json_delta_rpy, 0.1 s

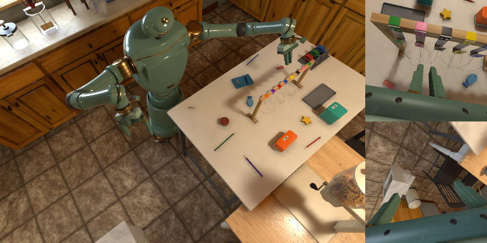R 510 -362 311, 48 -1 -87, 61 73 33, 110. L 584 577 215, 48 2 -88, -1 -100 -2, 13. Base. Camera 979 -381 1153, -42 22 -88, 57 82 -6

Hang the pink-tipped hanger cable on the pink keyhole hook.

{"left": {"position": {"x": 5.1, "y": -11.7, "z": 18.5}, "rotation": {"roll": 0.7, "pitch": 0.2, "yaw": -1.1}}}
